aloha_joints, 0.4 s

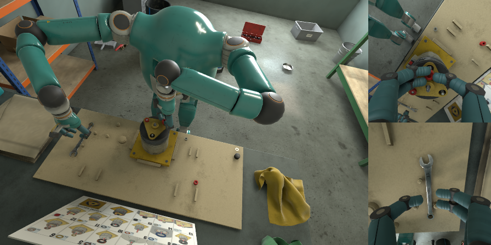R joints 78 80 -62 111 -92 82 -41, 460 -302 54, 0 1 -100, 1 -100 -1, 22, tips 0 -20 130, 12 19 131, -12 19 131. L joints 109 47 -65 119 -79 96 133, 368 39 181, 0 0 -100, 81 59 0, 6, tips 0 14 130, 12 -6 131, -12 -13 131. Torso joints 429. Base. Camera 774 139 766, -59 -4 -81, -23 97 12
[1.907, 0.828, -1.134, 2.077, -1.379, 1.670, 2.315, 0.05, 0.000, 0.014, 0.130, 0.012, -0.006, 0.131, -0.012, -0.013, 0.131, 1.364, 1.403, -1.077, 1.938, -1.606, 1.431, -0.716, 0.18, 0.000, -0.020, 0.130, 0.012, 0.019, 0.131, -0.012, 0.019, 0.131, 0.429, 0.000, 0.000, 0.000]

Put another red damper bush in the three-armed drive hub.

[1.897, 0.838, -1.137, 2.095, -1.386, 1.664, 2.321, 0.00, 0.000, 0.008, 0.127, 0.012, -0.006, 0.131, -0.012, -0.002, 0.125, 1.364, 1.403, -1.077, 1.938, -1.606, 1.431, -0.716, 0.18, 0.000, -0.021, 0.130, 0.012, 0.019, 0.131, -0.012, 0.019, 0.131, 0.429, 0.000, 0.000, 0.000]
